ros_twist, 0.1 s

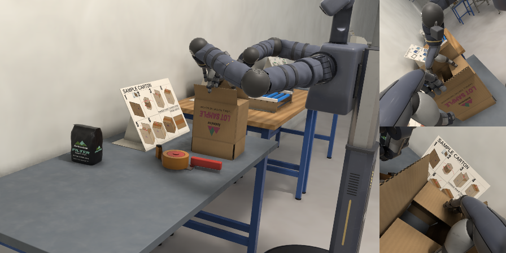R 489 112 1038, 0 0 -100, 99 13 0, 96, tips 15 -11 123, 21 106 124, 4 108 125, -13 107 122, -28 104 102. L 460 285 1109, 3 -21 -98, -11 97 -21, 44, tips 15 -17 125, 21 -76 126, 4 -76 126, -12 -76 121, -27 -78 109. Base. Camera -361 1926 1446, 47 -84 -27, -86 -50 7

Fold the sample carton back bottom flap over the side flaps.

right_twist: {linear: {x: 0.000, y: 0.000, z: 0.000}, angular: {x: 0.00, y: 0.00, z: 0.00}}
right_gripper: {position: 0.086}
right_thumb: {thumb_x: 0.000, thumb_y: 0.000, thumb_z: 0.000}
right_index: {index_x: 0.000, index_y: 0.000, index_z: 0.000}
right_middle: {middle_x: 0.010, middle_y: -0.006, middle_z: 0.008}
right_ring: {ring_x: 0.000, ring_y: 0.000, ring_z: 0.000}
right_little: {little_x: 0.000, little_y: 0.000, little_z: 0.000}
left_twist: {linear: {x: 0.013, y: -0.119, z: 0.000}, angular: {x: 0.00, y: 0.00, z: 0.00}}
left_gripper: {position: 0.032}
left_thumb: {thumb_x: 0.000, thumb_y: -0.076, thumb_z: -0.010}
left_index: {index_x: 0.000, index_y: 0.034, index_z: 0.001}
left_middle: {middle_x: 0.000, middle_y: 0.021, middle_z: 0.000}
left_ring: {ring_x: 0.000, ring_y: 0.000, ring_z: 0.000}
left_little: {little_x: 0.000, little_y: 0.000, little_z: 0.000}
cmd_vel: {linear: {x: 0.000, y: 0.000}, angular: {z: 0.00}}
